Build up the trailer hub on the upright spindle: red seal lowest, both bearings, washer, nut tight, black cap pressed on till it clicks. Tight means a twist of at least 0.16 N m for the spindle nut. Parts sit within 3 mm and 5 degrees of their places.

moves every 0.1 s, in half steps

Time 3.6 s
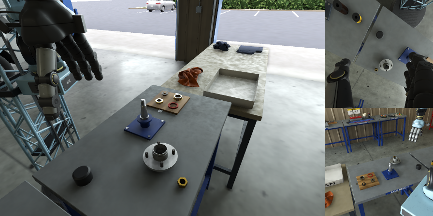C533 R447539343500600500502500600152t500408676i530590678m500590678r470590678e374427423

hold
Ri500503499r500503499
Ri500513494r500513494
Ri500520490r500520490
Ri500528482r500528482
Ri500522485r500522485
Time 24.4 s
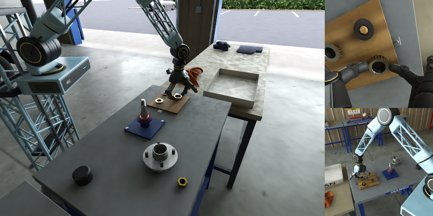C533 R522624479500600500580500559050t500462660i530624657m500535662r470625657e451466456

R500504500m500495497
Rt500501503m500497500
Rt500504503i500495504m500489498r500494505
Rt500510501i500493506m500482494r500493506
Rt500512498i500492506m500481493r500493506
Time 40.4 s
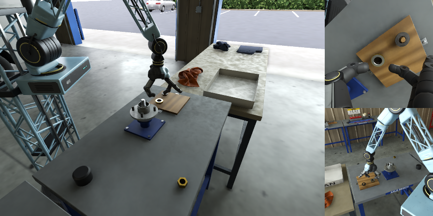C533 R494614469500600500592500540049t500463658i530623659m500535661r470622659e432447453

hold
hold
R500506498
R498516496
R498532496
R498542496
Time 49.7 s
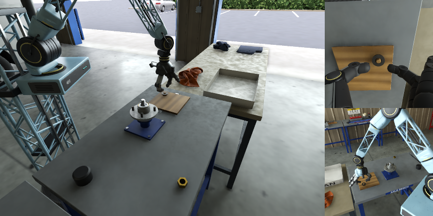C533 R502616491500600500555500584043t500466658i530625657m500532660r470625657e440454459

R498542500
R498538500
R500528498t500503500m500498500
R500514498t500506500m500495500
Rm500491500
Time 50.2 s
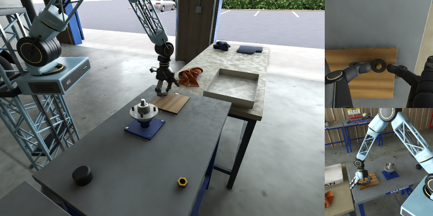C533 R501624491500600500555500584037t500469658i530625657m500529660r470625657e444458460

R500502500t500505500m500495500
R500502500t500499500m500499500
Rt500502498i500498501m500495497r500499501
Rt500503498i500497502r500497502
Ri500497502m500495498r500497503
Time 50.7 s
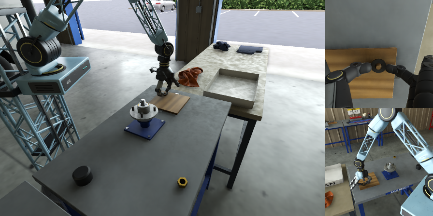C533 R501624491500600500555500584034t500469658i530621660m500527659r470624658e444458460

hold
Ri500503498r500496503
Rr500497502
R500500500
R500492500r500498501
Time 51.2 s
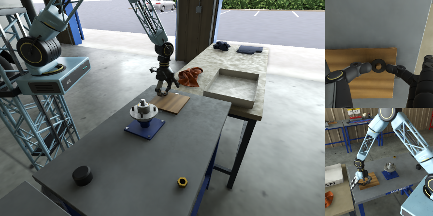C533 R501624491500600500555500584034t500470658i530620661m500527659r470619662e444458460

R500482500
R498462496
R495440487t500504498i500499501m500494498r500499501
R489422467
R480416444502498500500t500505498i500498501m500492498r500498502
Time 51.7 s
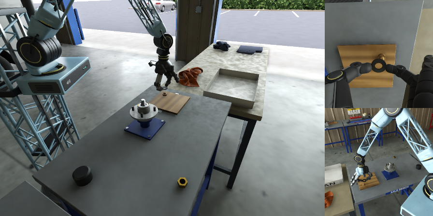C533 R500611487501600500555500584033t500470658i530620661m500527660r470617663e437451457

R472422419
R469430406500498502500t500506498i500499501m500490497r500497502
R466440402500498502500t500507497i500495504m500489495r500497502
R466446400500496502500
R464452396t500509497i500497502m500487495r500498502
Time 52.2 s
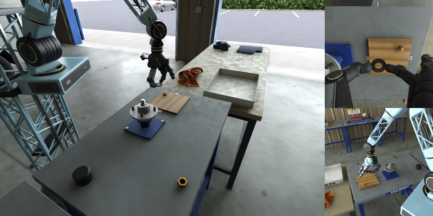C533 R492595464501600500552499585033t500470658i530615665m500526660r470613666e419439444

R465456394500498502500i500499501m500486494r500498502
R465462394500498500500t500510496i500498501r500497502
R463468390500496500500m500485493r500498501e444480458
R463474388t500510495i500499500m500484492e450484461
R463480388498498502500t500511495i500497502m500483492r500498501e455488463
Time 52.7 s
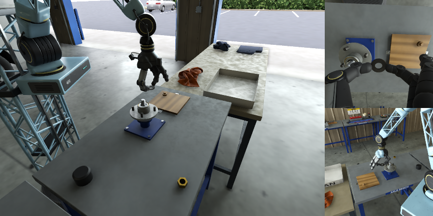C533 R483586437501600501550499586033t500470658i530612666m500526661r470610668e404433434

R465490394498498502500i500496503e465494468
R468502404t500512494i500495503m500482491r500497502
R476512423
R483516448t500513494i500497501m500480490r500497502
R491512473
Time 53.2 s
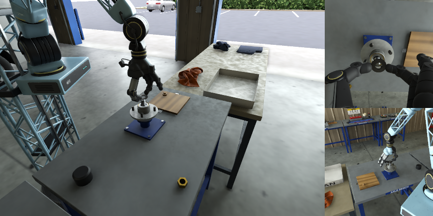C533 R477588417500600500549499587033t500470659i530606670m500526661r470607670e399433426

R497506492i500498501m500479489r500498501
Rt500514493i500498502m500478489r500498501
hold
Rt500515493i500497502m500477488r500498501
Rt500516492m500476487r500497501
hold
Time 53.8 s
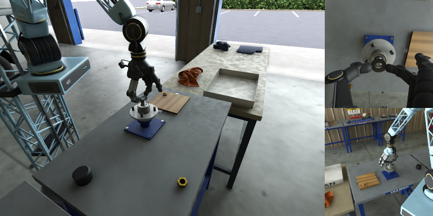C533 R477588417500600500549500587033t500470659i530603673m500526661r470603672e399433426

Ri500498501m500475486r500498501
Rt500517492i500498501m500474486r500498501
hold
R500504500t500518491i500497501m500473485r500497502
R500508500
R500512500t500519490i500497502m500471484r500497502
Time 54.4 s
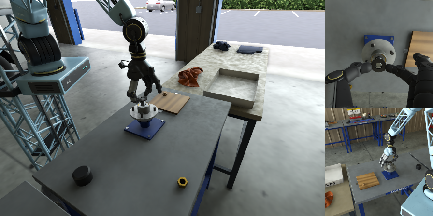C533 R477589417500600500550500587033t500470659i530599674m500526661r470599674e400433426

R500512500
R500514500i500497502r500497501
R500518500
R500522500
R500522500m500472484r500499501
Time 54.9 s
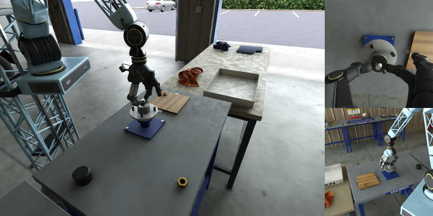C533 R477593417500600500549500587033t500470659i530596676m500526661r470596676e402435424

R500518500t500518490i500499500
R500514500m500473485
Ri500499500
hold
hold
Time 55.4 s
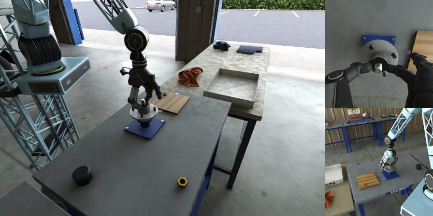C533 R477596417500600500550500587033t500470659i530595676m500526661r470595676e404436423

Rt500509496m500485494
R500498500t500500499m500499500
Rt500499500m500501500
R500494500
R500486500t500498500m500502500
R500474500t500497500i500509496m500503500r500508496
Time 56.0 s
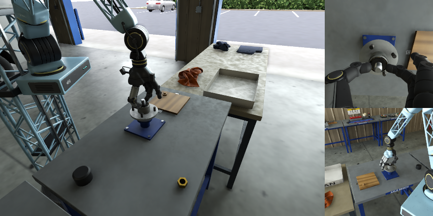C533 R477595417500600500549500587034t500469659i530595676m500527661r470595676e404436424

R500464498t500495499i500517491m500505499r500517491
R505462490t500497499i500517490r500517490
R515474467500498500500i500516489r500516489
R528488441500496500500i500515489r500512491
R541504416502492502500r500512491
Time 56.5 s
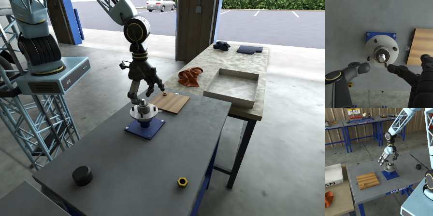C533 R480588411501600500548500588043t500466658i530617663m500532660r470616664e400434423

R548512400500488500500i500507494
R551520393500484500500i500503497r500505496
R551524393500482500500
R551528393500482500500
R551532395498482498500
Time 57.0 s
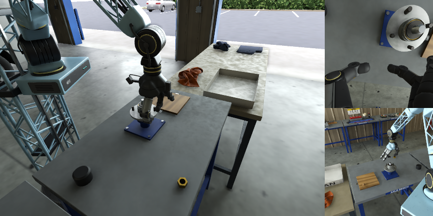C533 R491592388499600501538499593043t500466658i530624657m500532660r470624657e409446406

R549536396498482498500
R549538398498482500500
R549542396498482500500
R548546400498482498500
R548550402498482498500
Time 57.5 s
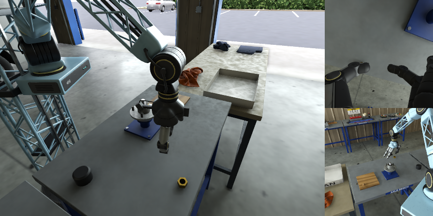C533 R504602360499600501521499598043t500466658i530624657m500532660r470624658e417463389

R548554406498484498500
R543558416498488498500
R533556429498492498500
R523544452
R515530473
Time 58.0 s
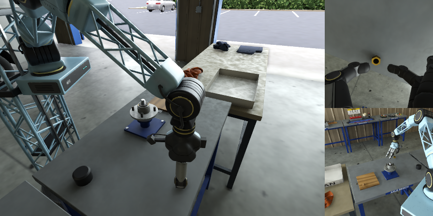C533 R514616340500600501511499599043t500466658i530624657m500532660r470624658e425483377

R507514491
hold
hold
hold
hold
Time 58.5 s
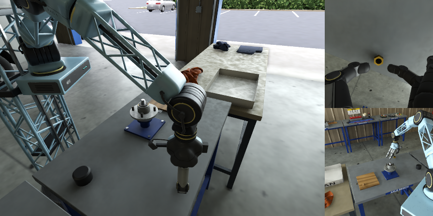C533 R515618339500600500512500599043t500466658i530624657m500532660r470624658e425485377

hold
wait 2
R502508500
R504520502
R504538502500502500500
R502548502
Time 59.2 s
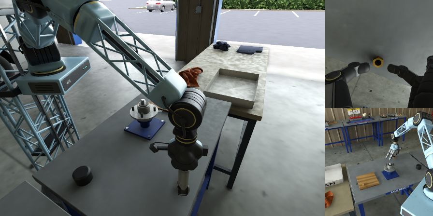C533 R515623339500600500512500599043t500466658i530624657m500532660r470624658e427487377

R500542500
R500530500t500503500m500499500e505520490
R500514500t500507500m500495500e501510494
R500508500t500510500m500492500e500506496
Rt500511500m500489500e502502500
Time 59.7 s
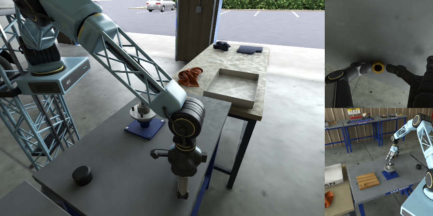C533 R515628339500600500512500599031t500472658i530624657m500527660r470624658e428491375

R500502502t500510500m500488500
R500502502t500498500m500500499
Rt500502497i500497503m500490494r500499501
R500504500t500509493i500493506m500479487r500495504
Rt500515491m500473484r500491507
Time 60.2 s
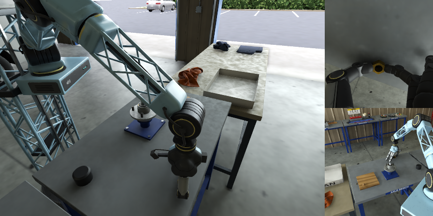C533 R515629339500600500512500599025t500474657i530622659m500522658r470623659e428491375

Ri500492506m500475486r500491507
Rt500517492i500492506m500473486r500492506
R500500500i500492506r500492506
R500496500i500492505r500492505
R500488500i500492505m500473485r500492505
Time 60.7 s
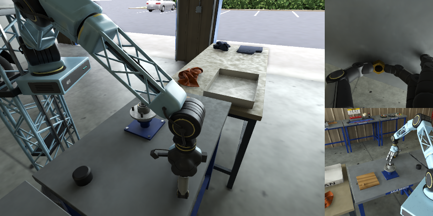C533 R515628339501600501512499599023t500475657i530612667m500522659r470612667e428491375

R498468500i500492505m500473484r500492505
R495446506498498502500i500492505r500492505
R492422517498490500500i500492505r500492505
R485408533500480500500i500492505r500492504
R475404548500468500500i500493504
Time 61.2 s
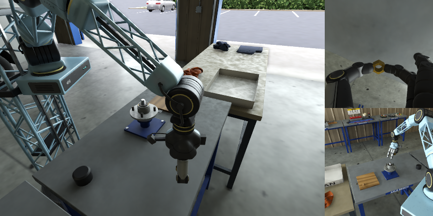C533 R513612343501600500503500600023t500475657i530600674m500522659r470600674e424481378

R470410561500460502500
R464418573500452502500i500498501r500496502
R462428579502450502500
R457436582502450502500e443436522
R457442588502450502500
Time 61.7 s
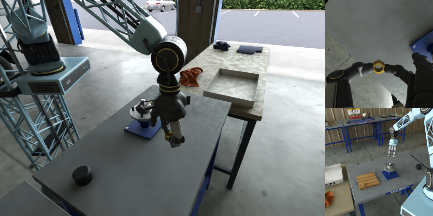C533 R504593362500600499463501593023t500475657i530597676m500522659r470595676e411462386

R454448592502448500500
R452454594502448500500
R452460596502450502500
R454466598502450502500
R452474600502448502500
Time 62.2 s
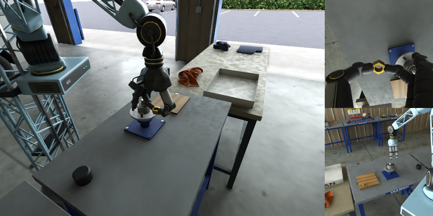C533 R492583385501600499427501568023t500475657i530597676m500522659r470595677e398448394

R449482601502448502500
R449490601502452502500
R451500602502456500500
R454512594502466500500
R459524582502476500500
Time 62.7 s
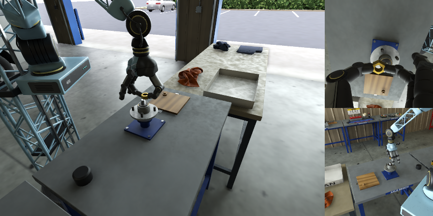C533 R480583410501600499407501537023t500475657i530597676m500522659r470595677e391439403

R472530561502488502500
R482526538
R492518517502498500500
hold
hold
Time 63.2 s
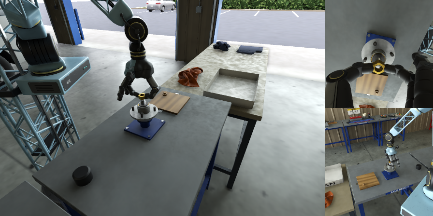C533 R476587417500600500406500533023t500475657i530597676m500522659r470595677e392439405

R500498500
hold
hold
R500500500
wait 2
R502506498
R504512498
R504516498
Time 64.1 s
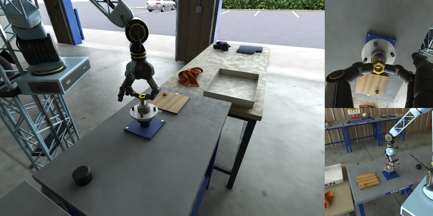C533 R477589417500600501406500533023t500475657i530597676m500522659r470595677e393440404

R502514500
R500512500
R500512500
R502516500
R500514500
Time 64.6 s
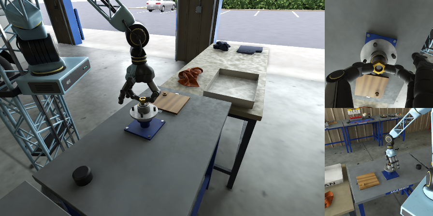C533 R477592417500600501406500533023t500475657i530597676m500522659r470595677e395441403

R500512500
R502510500
R502506500
hold
hold
R502506500498530500500
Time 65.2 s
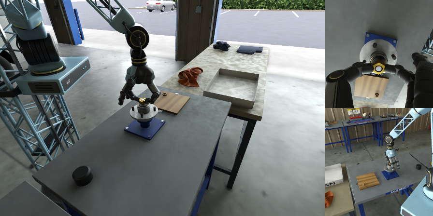C533 R477593417500600501406500533023t500475656i530597676m500522659r470595677e396442402

R500506500498562500500
R500506500498590500500
R500504500500602498500
R498504500500610498500
R498504502500610500500
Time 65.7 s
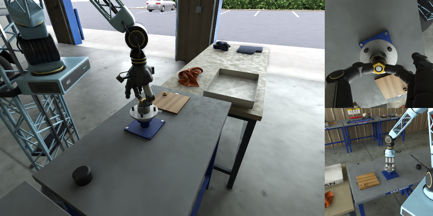C533 R477594417500600501451500587023t500475656i530597676m500522659r470595677e399438413

R498504502500608500500
R498504502498608500500
R498504502498608500500
R498504502500608502500
R498504502500606500500
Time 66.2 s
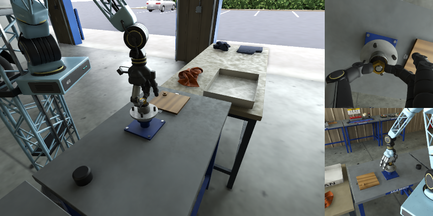C533 R477594417500600501541499591023t500475656i530597676m500522659r470595677e403435423

R496504504500608500500
R496504504498608500500
R498504504500608502500
R497504506500606502500
R497504506500606500500
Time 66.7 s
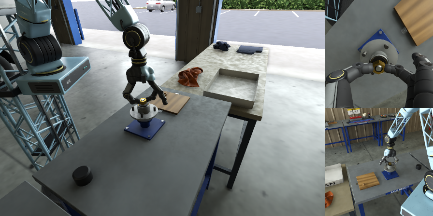C533 R477594416500600501597500523023t500475656i530597676m500522659r470595677e406434433

R497504506500608500500
R497504506500608502500
R497504506500608502500
R497504508500608502500
R499504508500608500500
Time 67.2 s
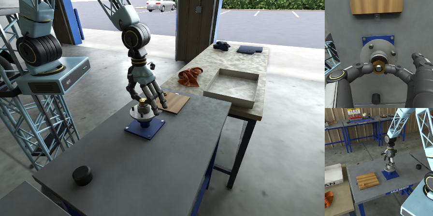C533 R477594416501600500577500436023t500476656i530597676m500522659r470595677e409434442

R499504508500606502500e515502530
R499504508500606502500
R501504506500608502500
R501504506500608500500
R501504506500606500500
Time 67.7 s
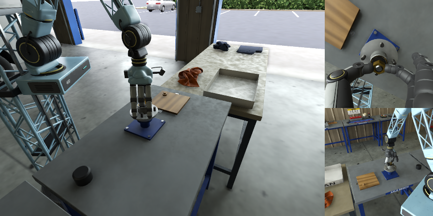C533 R477594416500600500505500400023t500476656i530597676m500523659r470595677e412434450

R501504506502606500500
R501504506502608500500
R501504506502608500500
R501504506500608500500
R501504506500606502500
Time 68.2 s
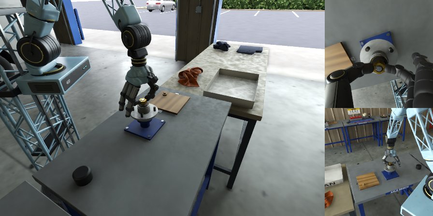C533 R477594416500600500418500443023t500476656i530597676m500523659r470595677e416436459

R501504506500606500500
R502504504502606500500
R502504504502598500500
R502504504500584500500
R501504506500552500500
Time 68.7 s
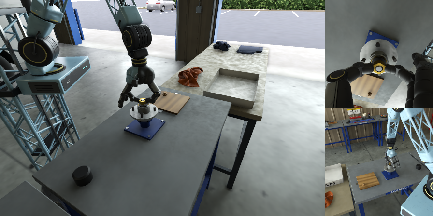C533 R477594416500600501402500518023t500476656i530597676m500523659r470595677e420439469

R501504506500522500500
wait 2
Rt500512494m500476487
R502502504t500505498m500490496
Rt500499500m500499500
R502500504498496500500m500500501
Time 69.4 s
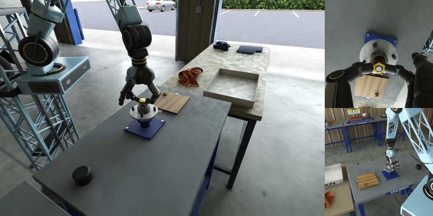C533 R476594416500600500406500533025t500475657i530597676m500523659r470595677e421439470

R500500504500470500500t500499500m500501500
R498500502500442498500
R496500498500416498500t500498500m500502500
R496500498500402500500t500495501i500508496m500505500r500509496
R500500500500394500500t500494501i500516491m500506500r500517491
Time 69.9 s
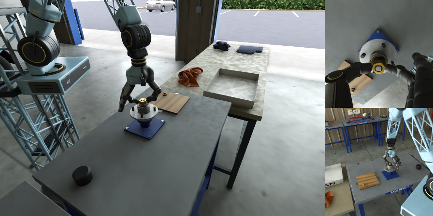C533 R476594416500600500404500472033t500470657i530601674m500527660r470599675e418437464

R500500500500394500500t500495501i500520487m500504500r500518489
R500498500500394498500i500516488r500514490
R500498500500394500500t500499500i500510492r500512491
R502498500500394500500t500501500i500508493r500512491e480492456
R500500500500394500500i500508493r500509493
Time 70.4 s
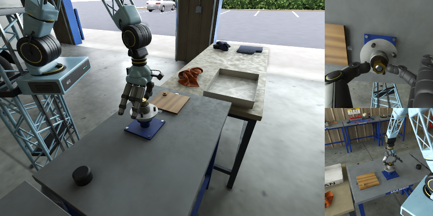C533 R477594416500600500465500407039t500467658i530618663m500530660r470622660e414435454

R500500498500396500500i500508492
R500500500500396500500i500509492
R502498500502394500500r500502498
R500498500502394500500i500505496
R500498500500396500500i500503497
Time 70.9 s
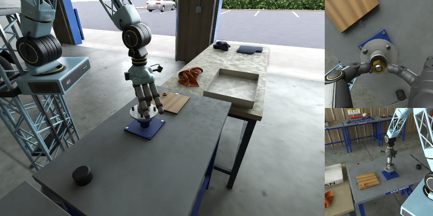C533 R477594416500600500553500415038t500468658i530624657m500530660r470623659e410434445

R500500502500396500500i500501499
R500500502500394500500
R500500500502394500500
R500500500502394500500
R500500500500396500500
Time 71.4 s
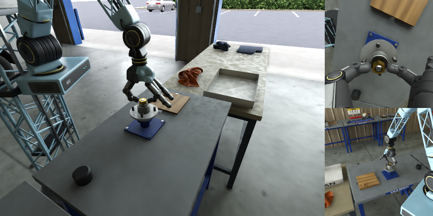C533 R477594417500600500598500482038t500468658i530625656m500530660r470623659e407434437

R500500500500396500500
R500500500500396500500
R500500500500394500500
R498500500500394500500
R498500502500394500500e484506456
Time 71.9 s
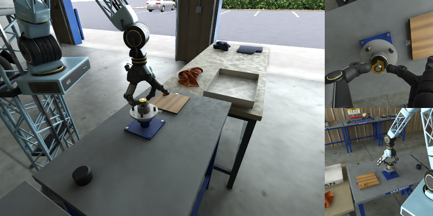C533 R477593417500600500567500574038t500468658i530625656m500530660r470623659e404434429

R498500502502396500500
R498500500502396502500
R500500500500396500500
R500500500500394500500
R498500500500394500500
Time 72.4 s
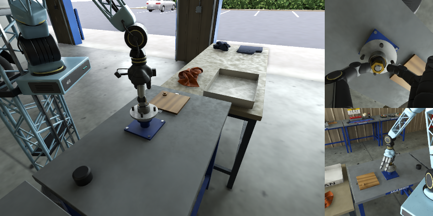C533 R476593417500600500482500598038t500468658i530625656m500530660r470623659e401436418

R498500500500394500500
R500500500500396500500
R500500500500396500500t500501500m500499500r500502498
R500500500500404500500t500505500m500496500
R500500500500416500500m500493500
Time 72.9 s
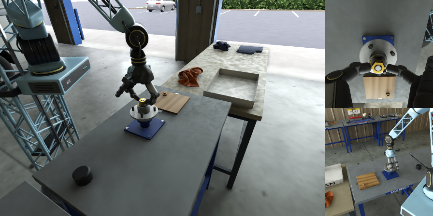C533 R476593417501600500413500549035t500470658i530625656m500528660r470622660e397440407

R500500500500446500500t500499500m500490500
R498502500t500499500m500496500
R500502500t500505497i500497503m500494496r500501499
R500502502t500513494i500494506m500484490r500498502
R502502500500524500500t500519491i500493506m500475485r500494505
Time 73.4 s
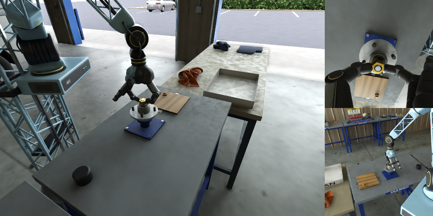C533 R476594417501600500406500534026t500473657i530621660m500522658r470620661e396441404

R500500500500554500500t500515493i500492506m500477487r500492506
R500500502500582500500t500514494i500492506m500479490r500490507
R500500502500596500500t500515493i500492506m500477488r500492506
R500500502500604500500t500517492i500492505m500475486r500492505
R500500500500606500500t500518491i500492505m500474485r500493505
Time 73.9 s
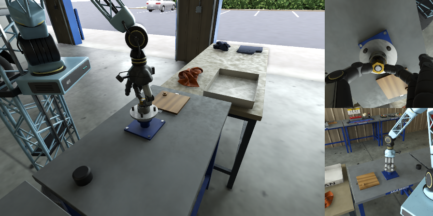C533 R477594417500600500447500585025t500473657i530611668m500522659r470609669e399438413

R500500500500606500500i500492505r500497502
R498500500500606500500i500492505r500497501
R498500502500606500500i500492505r500502499
R498502502500606500500
R498500502500606500500
